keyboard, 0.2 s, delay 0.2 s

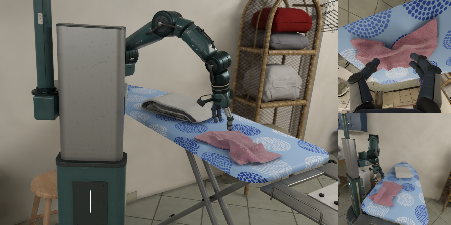R 217 376 1163, 20 97 16, -37 -8 93, 61, tips 0 -38 122, 10 37 123, -10 37 123. Camera 1385, 2 29 96, 100 -6 0

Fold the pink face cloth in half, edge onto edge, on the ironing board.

> a1 f2 s2 k1 q4 l1
